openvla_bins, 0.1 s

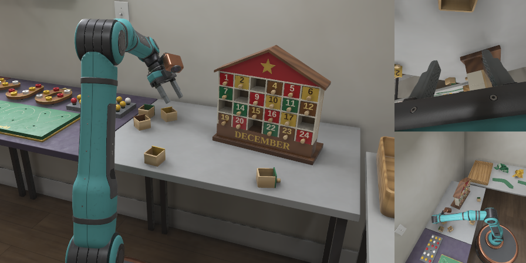R -97 -138 1594, 49 87 -2, 64 -34 69, 67. Base. Camera 671, 1 -90 -43

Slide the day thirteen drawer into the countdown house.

120 128 144 128 144 136 154 128 128 128
